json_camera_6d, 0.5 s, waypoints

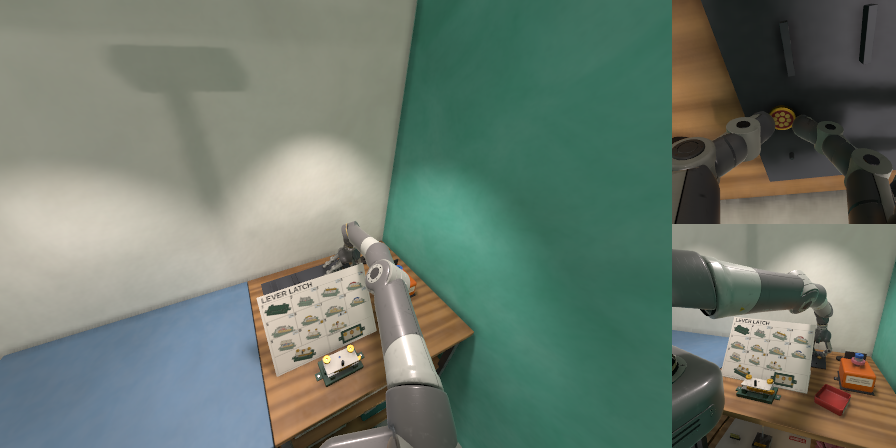R 61 240 1197, -3 74 68, -98 12 -18, 15, tips 0 -20 176, 30 124 157, 0 18 178, -30 122 159. Base. Camera 906, 0 -83 -56
{"arm": {"position": [0.061, 0.240, 1.197], "rotation": [0.209, 0.667, -0.715, -0.977, 0.116, -0.177], "gripper": 0.015, "thumb": [0.000, -0.020, 0.176], "index": [0.030, 0.124, 0.157], "middle": [0.000, 0.018, 0.178], "ring": [-0.030, 0.122, 0.159]}, "base": [0.000, 0.000, 0.000]}

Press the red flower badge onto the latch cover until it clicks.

{"arm": {"position": [0.062, 0.240, 1.198], "rotation": [0.209, 0.669, -0.713, -0.977, 0.117, -0.176], "gripper": 0.005, "thumb": [0.000, -0.016, 0.176], "index": [0.030, 0.124, 0.158], "middle": [0.000, 0.013, 0.178], "ring": [-0.030, 0.124, 0.157]}, "base": [0.000, 0.000, 0.000]}
